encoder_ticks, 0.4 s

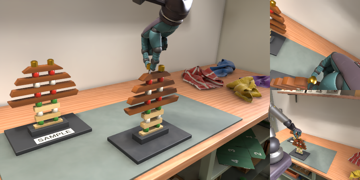R joints -68 29 -53 126 2 5 38, 467 106 253, 0 0 -100, 96 -26 0, 5, tips 15 34 124, 16 62 125, 6 45 62, -10 43 56, -22 41 51. Torso joints 852. Base. Camera 29 537 394, 71 -62 -33, -64 -77 4
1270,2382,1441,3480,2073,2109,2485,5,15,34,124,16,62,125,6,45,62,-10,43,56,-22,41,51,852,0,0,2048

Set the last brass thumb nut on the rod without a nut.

1250,2360,1409,3477,2059,2138,2476,0,16,44,121,17,51,122,6,45,62,-10,43,55,-21,40,52,852,0,0,2048
